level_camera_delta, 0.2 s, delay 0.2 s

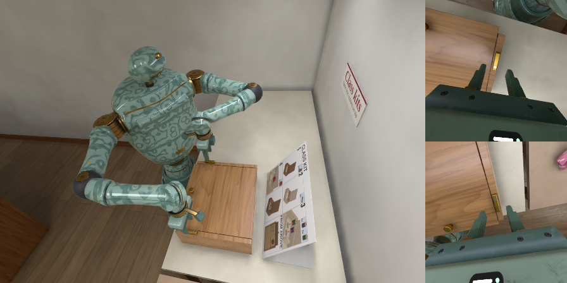R -202 764 342, 1 100 0, -21 1 -98, 44. L -130 768 688, 0 100 0, 21 0 98, 44. Base. Camera 959, -10 70 70, 99 14 0

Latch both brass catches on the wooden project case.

R499536499500500500500 L500534500 B500500500
